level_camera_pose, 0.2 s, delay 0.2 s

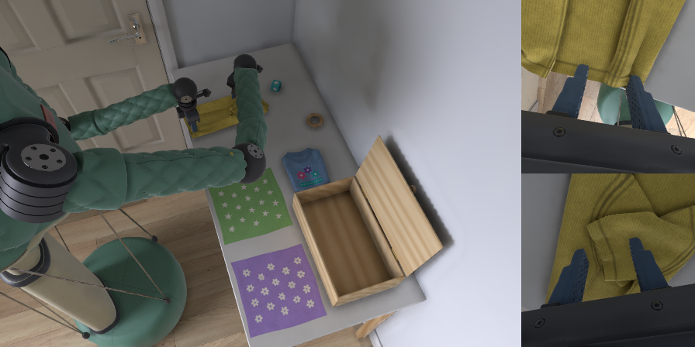R -94 1332 1140, -14 99 9, 83 17 -54, 45. L -279 1336 1018, -2 100 5, 40 5 -91, 42. Base. Camera 2155, -1 86 51, 100 1 0
R477833535486599509583517446045 L430834505498600505540505409042 B500500500

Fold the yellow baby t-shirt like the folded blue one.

R474830537486599509582517445045 L429832507500600500545500410042
